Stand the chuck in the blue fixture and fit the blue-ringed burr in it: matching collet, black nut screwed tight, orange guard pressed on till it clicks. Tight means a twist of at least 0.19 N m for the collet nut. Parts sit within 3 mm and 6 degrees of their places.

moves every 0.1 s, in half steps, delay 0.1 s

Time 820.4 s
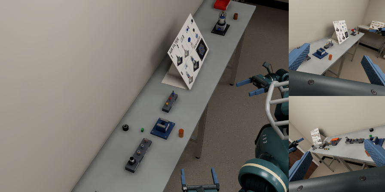C548 R604803535405508469474538589110e682865528 L537801426496507600600503503110e584854354

hold
B504498500
B513494501
B526487501
B537481501
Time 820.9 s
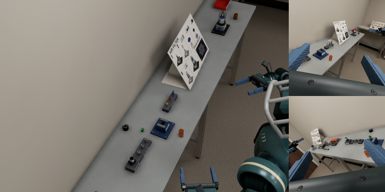C548 R603803538405508469474537589110e681865530 L535801428496507600600504504110e583854356

B546477502
B552475502
B554474502
B552475502
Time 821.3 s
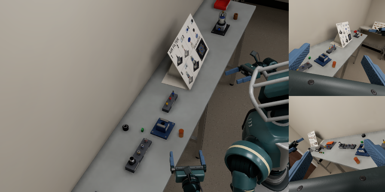C548 R590803563405508469474538589110e668865556 L524801453496507600600503504110e571854381

B547477502
B539480502
B529486501
B517492501
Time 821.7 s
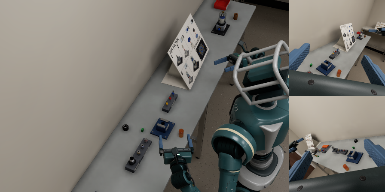C548 R582804580406508468473538589110e661865571 L516801469495508600600503505110e565854396

hold
hold
hold
hold
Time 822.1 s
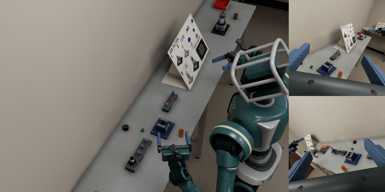C548 R581803581406508468473537589110e658865576 L515801471495507600600504505110e563854400

hold
hold
hold
R484512506504502495469 L489508503495494496481
R463526512508506488460 L472520508490484493462
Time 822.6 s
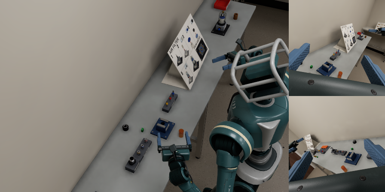C548 R581803581406508468473538589110e658865575 L515801471495507600600503505110e563854400

R437542521515508477460 L452536513483474488500
R415560527522512469460 L435548516476464484460
R402572533526514464460e468464564 L423556519470456481466
R400578535526516462460e451466558 L421562518470454481470
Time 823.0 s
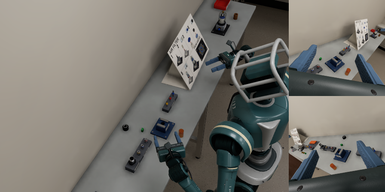C548 R565815586407530477486529595072e655859587 L503810474474525593596496527073e562847393

R406586534525516466462e448476541 L422566516470454481500
R415594531524514470500e452490519 L427568514470456481500
R425604526518510474500e458502500 L434578511474460482500
R434610524515510477500e466510488 L441590509477464485500
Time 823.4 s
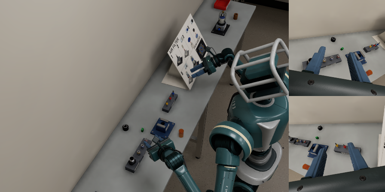C548 R545834594416554493501514599036e644856592 L486825478452549573581493558048e552833386

R441610522515510479500e467514484 L445598509479468485500
R444602519515508479500e463512485 L447602509481470488500
R458576515511506484500 L452600508481470488500e435470516
R472550508507504492500 L456592508483472488500
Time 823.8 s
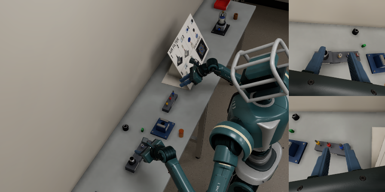C548 R533857598426567504508503600030e637858590 L475846480443564551565496576048e539826388

R488524505503502497500 L467568505486480490500
R498508501502500499500 L479546502492486493500
L490522499
L496508499498498499500
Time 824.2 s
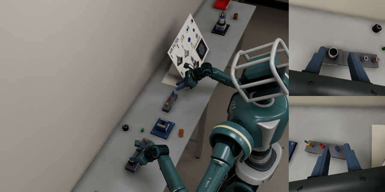C548 R531862599428569507509500600030e636859589 L469859481441571538554499584048e531822391

hold
hold
L496508501
L493518502
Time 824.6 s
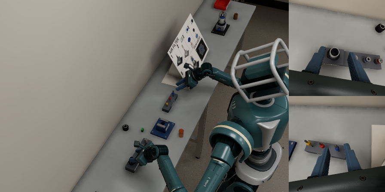C548 R531862599428569507509500600030e636859589 L468860481441572537553500585048e530821391

L486530504
L481540507
L483538509
L487532509
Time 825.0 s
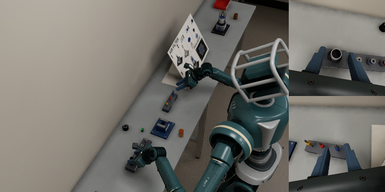C548 R531862599428569507509500600030e636859589 L465867482441572537553500585048e529826394

L492522506e497512510
L497514503
L500506500
hold
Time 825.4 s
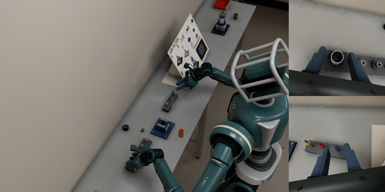C548 R531862599428569507509500600030e636858589 L464871483441572537553500585048e529828395

hold
L500500500500500500460
L500500500500500500460
L500500500500500500460
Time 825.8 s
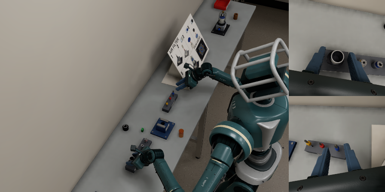C548 R531862599428569507509500600030e636858589 L464872483441572537553500585043e529828395

L500500500500500500466
hold
hold
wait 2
L500490500
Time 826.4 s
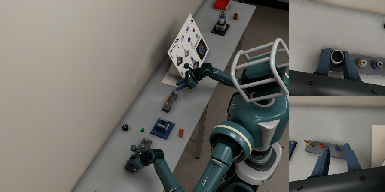C548 R531862599428569507509500600030e636858589 L464872483441572537553500585024e529828395

L500478500
L500460500
L503446503
L509442511500508500500
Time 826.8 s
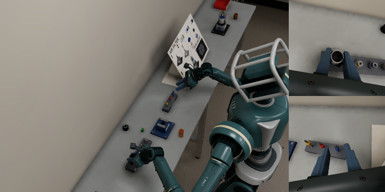C548 R531862599428569507509500600030e636858589 L464865483441572537553500585024e528825395

L520444523500520500500
L537460543500534500500
L553480560500548500500
L559492568499554502500
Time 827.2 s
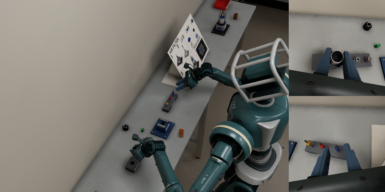C548 R531862599428569507509500600030e636858589 L470856490450572547569500573024e525817394

L563494569500556500500
L565494568502558501500
L565496568502558501500
L565496568500558500500
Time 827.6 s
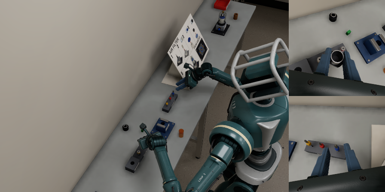C548 R531862599428569507509500600030e636858589 L484855505474572564593500538024e521818397

L565496568500558500500
L566496564500556500500
L562494558502552501500
L547494545502542501500
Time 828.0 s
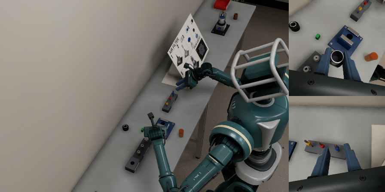C548 R531862599428569507509500600030e636858589 L498854519503572569600500496024e516829409

L531498530500528500500
L517498513500514500500
hold
hold
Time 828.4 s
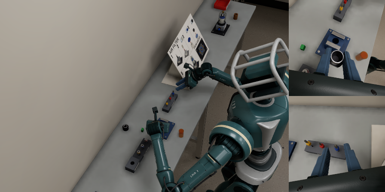C548 R531862599428569507509500600030e636858589 L504853525516572568597500478024e513834417

L498500499
L499500504
L502502520
L507504540
L511506566
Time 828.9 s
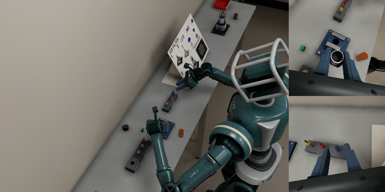C548 R531862599428569507509500600030e636858589 L504854526515572568598500478024e513835419

L515510582500498500500
L511522566
L507532540502496499500
L504538516507494496500
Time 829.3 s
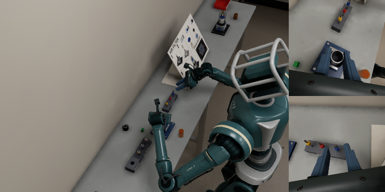C548 R531862599428569507509500600030e636858589 L507857541515572567598500478024e511841434

L501536502510494495500
L498528499509494497500
L498518499507494496500
L500508500
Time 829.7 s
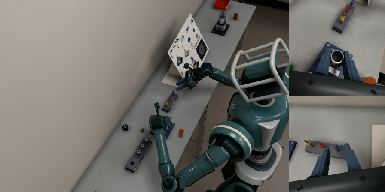C548 R531862599428569507509500600030e636858589 L508864544514568572598498482024e515845432

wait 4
L502498501
hold
hold
L502502501
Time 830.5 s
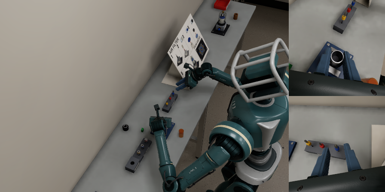C548 R531862599428569507509500600030e636858589 L508866544514567573599497484024e515846432

L502506501
L502508501
L499506496
L498504493
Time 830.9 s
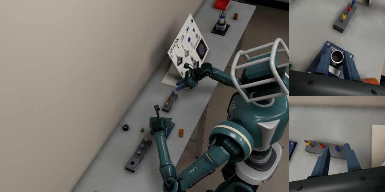C548 R531862599428569507509500600030e636858589 L508867543514567573599497484024e516846431

L496502493
L496504493499506502500
L496504493498516501500
L497506495495516503500
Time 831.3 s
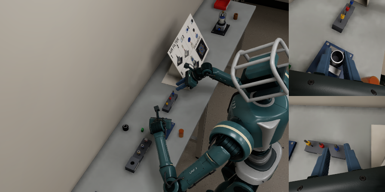C548 R531862599428569507509500600030e636858589 L508867543519565573597497478024e516846431

R498500499 L496508499492504506500
L498508499490496505500
L499508502490494505500
L499506502492496506500
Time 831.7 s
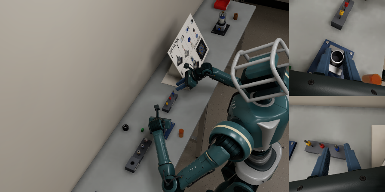C548 R530862599428569507509500600030e636858589 L508869543516570569598499478024e514845433

L500504500495498503500
hold
hold
L500500500
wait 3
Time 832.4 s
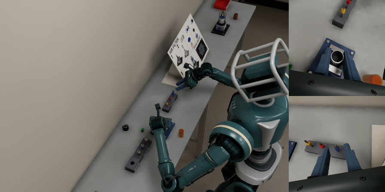C548 R530862599428569507509500600030e636858589 L508869543515572568598500479024e514845434

L500500500500500500514
hold
hold
hold
hold
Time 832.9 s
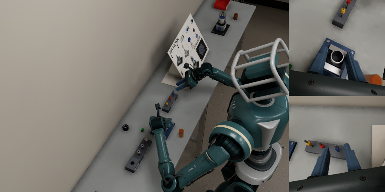C548 R531862599428569507509500600030e636858589 L508869543515572568598500479038e514845434

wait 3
L498500499
hold
hold
L499496498
L498490491
L497470482500498500500
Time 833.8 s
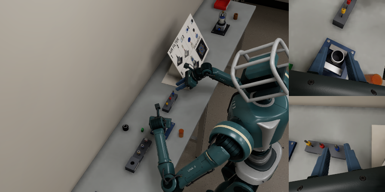C548 R531862599428569507509500600030e636858589 L507868543515572568598500479038e514845434

L494454473500496500496
L482454457500488500500
L467466442500476500500
L452488429500462500500
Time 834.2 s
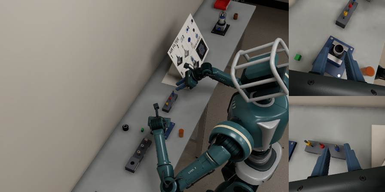C548 R530862599428569507509500600030e636858589 L504859535510572569599500486034e513840428

L443508420500452500500
L439520417501450498500
L439528419500450500497
L443534424500454500500
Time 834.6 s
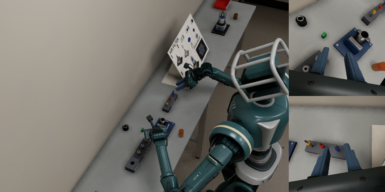C548 R531862599428569507509500600030e636858589 L492861518485572568598499522033e517832410

L450534431500460500500
L461528449500470500500
L476518468500480500500
L488508484
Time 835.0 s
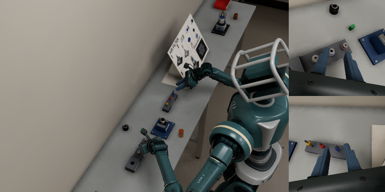C548 R531862599428569507509500600030e636858589 L482868505468572562588499547031e523826400

hold
hold
hold
L495510509
L488522519
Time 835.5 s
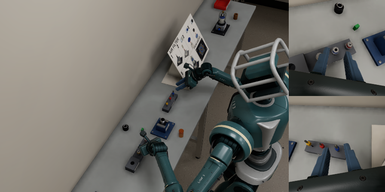C548 R531862599428569507509500600030e636858589 L481868503466572561587500549031e523825399

L484530526498498501500
L484534526
L490528518500500500500
L496518507
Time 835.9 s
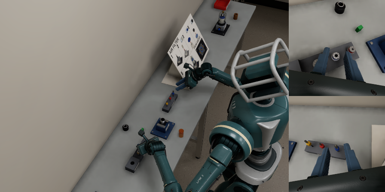C548 R530862599428569507509500600030e636858589 L478874508466572560587501549031e523834405

L499508502
L500504500
hold
L500500500500500500469
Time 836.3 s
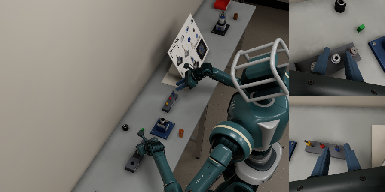C548 R530862599428569507509500600030e636858589 L478877509466572560587500549031e523836406

hold
hold
hold
hold
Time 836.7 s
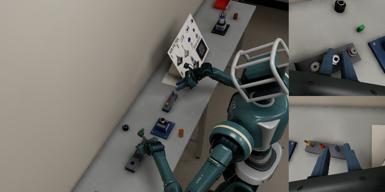C548 R531862599428569507509500600030e636858589 L478877509466572560587500549014e523836406

hold
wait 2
L501492498
L501480498
L503456503
